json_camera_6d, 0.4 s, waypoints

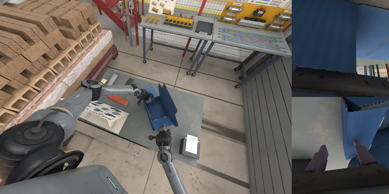R 145 250 779, 24 4 97, -39 -91 13, 64. L 71 29 970, 53 25 81, -29 -84 45, 6. Base. Head 41 62. Camera 893, 0 -47 -88
{"right": {"position": [0.145, 0.250, 0.779], "rotation": [-0.888, 0.413, 0.200, -0.393, -0.910, 0.133], "gripper": 0.064}, "left": {"position": [0.071, 0.029, 0.970], "rotation": [-0.797, 0.473, 0.376, -0.289, -0.845, 0.450], "gripper": 0.006}, "base": [0.000, 0.000, 0.000], "head": [0.720, 1.081]}

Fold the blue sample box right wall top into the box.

{"right": {"position": [0.142, 0.239, 0.791], "rotation": [-0.888, 0.412, 0.205, -0.409, -0.911, 0.063], "gripper": 0.064}, "left": {"position": [0.071, 0.037, 0.973], "rotation": [-0.796, 0.474, 0.378, -0.289, -0.845, 0.451], "gripper": 0.000}, "base": [0.000, 0.000, 0.000], "head": [0.720, 1.081]}
